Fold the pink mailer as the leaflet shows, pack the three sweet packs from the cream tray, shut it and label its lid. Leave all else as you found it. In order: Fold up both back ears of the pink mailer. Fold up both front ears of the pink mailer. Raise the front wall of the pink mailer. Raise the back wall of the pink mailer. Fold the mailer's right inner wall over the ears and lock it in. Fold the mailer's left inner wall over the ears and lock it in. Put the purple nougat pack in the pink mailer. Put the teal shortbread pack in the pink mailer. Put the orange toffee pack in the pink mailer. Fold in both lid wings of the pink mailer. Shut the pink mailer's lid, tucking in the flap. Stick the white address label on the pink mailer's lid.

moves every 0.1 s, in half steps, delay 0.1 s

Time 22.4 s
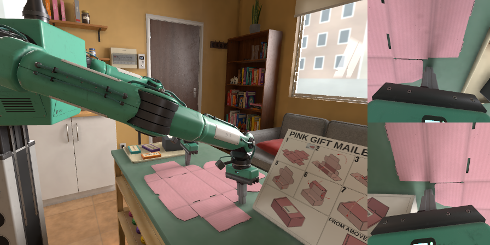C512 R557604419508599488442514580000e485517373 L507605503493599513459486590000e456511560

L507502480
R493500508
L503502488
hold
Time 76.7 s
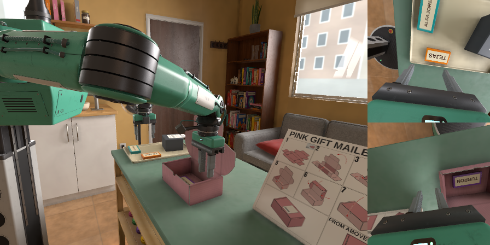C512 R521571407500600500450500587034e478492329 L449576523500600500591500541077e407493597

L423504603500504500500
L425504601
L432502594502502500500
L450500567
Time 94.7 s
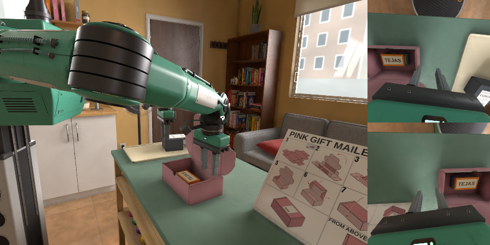C512 R525567406502599511433493574034e475493324 L483562479500600499470501595037e453501567

R533464492533436492500e487506481 L529442520500564500500
R535464492533436492500 L531444522500564500500
R534464494535436492500 L534448524500564500500e500468504
R534466498535436492500 L543456523500566500500e504466498
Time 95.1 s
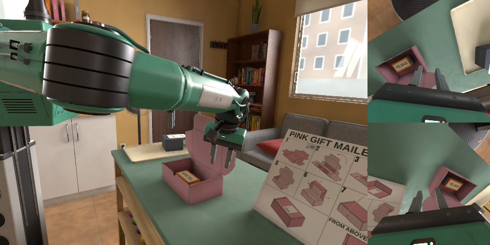C512 R533560404497594534406485531034e472495319 L489550483500600500518500598034e453494569

R536474508533438492500 L551478519500566500500
R537486520533438492500 L555504516500560500500
R536496532535436490500 L551542513500540498500
R529510542531442490500 L537572512500518498500
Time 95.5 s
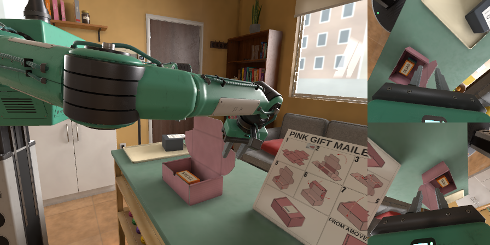C512 R541554405481584551402490481034e475501326 L501545487499600500562501579034e454490568

R520532559520460493500 L516572507500506500500
R507550571510480497500e526528590 L502554502
R490556559e514526559 L496528500500500498500
R481548539e504522530 L496508500
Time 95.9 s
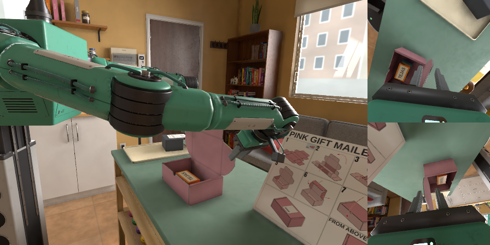C512 R547562417467576556413499450034e482508345 L506559489499600500568501573034e454496567

R485528519500500498500e501516516
R494506504500500498500
hold
hold
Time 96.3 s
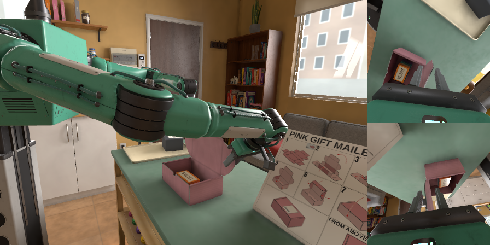C512 R545568423468576556413500450034e482511348 L506561489500600500568500573034e454497567

hold
hold
R498496500 L496498498
L496498496
hold
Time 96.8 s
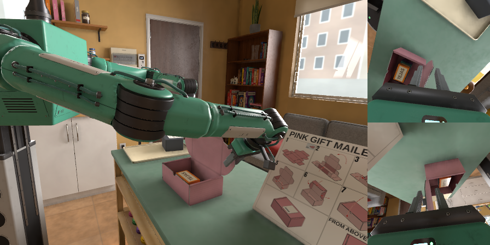C512 R545568423468576556413500450034e482511347 L506561489500600500568500573034e454497567

hold
R496496500500502500488 L498498500500500500489
R492498497500512500500 L494498498
R488498493500522500486 L490498495500500500480
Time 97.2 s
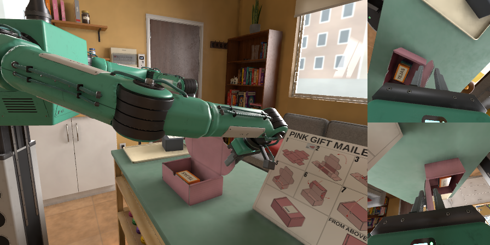C512 R545568423469576557413500451022e482511347 L506561489500600500568500573023e454497567

R484498493500526500500 L489498491
R484498493500526500490 L489498491500500500490
R486500495500526500500 L488498493
R488500497498524500500 L490500495
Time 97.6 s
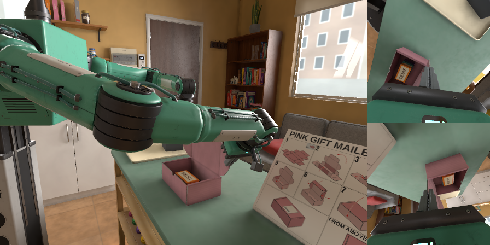C512 R542568421480576562405500469002e478512337 L504561487500600500569500573002e455497566

hold
R496500500500508500500 L496498498502496500500
R490500499500520500500 L494498494502480500500
R482502497498536500500e479492459 L489498487502464500500e509500491
